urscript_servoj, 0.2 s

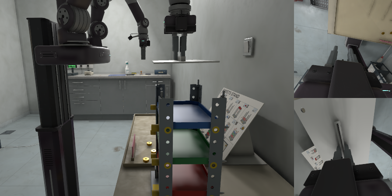R joints 25 32 13 87 1 48 64, 467 -382 448, 1 0 -100, -100 0 -1, 12. L joints 28 8 23 117 0 32 -27, 331 329 444, 0 0 -100, 1 -100 0, 34. Torso joints 981. Base. Camera 368 -1041 444, -1 98 -20, 100 1 -1
servoj([0.4441, 0.5601, 0.2208, 1.5190, 0.0098, 0.8305, 1.1162]) # right
rq_move(222) # right
servoj([0.4858, 0.1348, 0.4077, 2.0464, -0.0018, 0.5559, -0.4781]) # left
rq_move(162) # left
set_torso([0.981])
set_base([0.000, 0.000, 0.0000])

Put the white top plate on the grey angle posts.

servoj([0.4428, 0.5575, 0.2207, 1.5208, 0.0095, 0.8316, 1.1175]) # right
rq_move(254) # right
servoj([0.4880, 0.1352, 0.4079, 2.0463, -0.0018, 0.5553, -0.4793]) # left
set_base([0.000, -0.051, 0.0001])
